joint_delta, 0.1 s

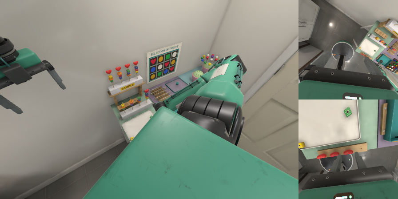R joints -18 82 -34 132 44 -60 77, 258 -395 73, 1 0 -100, -36 -93 0, 43. L joints 111 11 -86 94 -69 96 -96, 498 -58 526, 0 0 -100, 0 -100 0, 110. Torso joints 766. Camera 101 -65 774, 39 -53 -75, -80 -59 0

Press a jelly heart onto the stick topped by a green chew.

R501484496486494499490500 L500499500499500500500500
